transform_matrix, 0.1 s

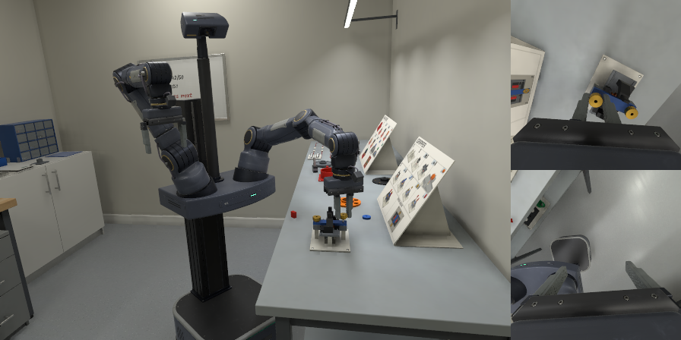R 270 -344 328, 0 0 -100, 0 -100 0, 110. L 661 37 92, 0 1 -100, -51 -86 0, 25. Base. Camera 1302 -805 511, -76 60 -25, 63 78 -6
right matrix: 1.000 0.000 -0.002 0.270 0.000 -1.000 0.001 -0.344 -0.002 -0.001 -1.000 0.328; gripper: 0.110
left matrix: 0.859 -0.511 -0.003 0.661 -0.511 -0.859 0.006 0.037 -0.006 -0.003 -1.000 0.092; gripper: 0.025
base: 0.000 0.000 0.000

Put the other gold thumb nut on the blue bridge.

right matrix: 1.000 0.000 -0.002 0.269 0.000 -1.000 0.000 -0.344 -0.002 0.000 -1.000 0.328
left matrix: 0.859 -0.512 -0.003 0.661 -0.512 -0.859 0.006 0.037 -0.006 -0.004 -1.000 0.087; gripper: 0.000
